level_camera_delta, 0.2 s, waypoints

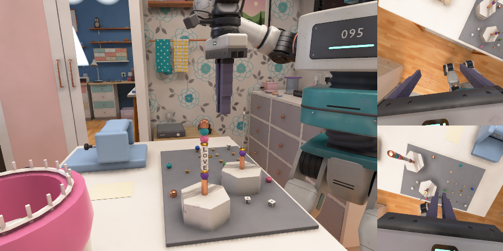R 83 105 564, 0 100 1, -28 -1 96, 12. L 402 13 319, 0 100 0, -63 0 78, 128. Base. Camera 1078, -1 25 97, 100 2 0

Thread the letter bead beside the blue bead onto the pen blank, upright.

R525471465499508500497 L500500500500500500500 B500500500
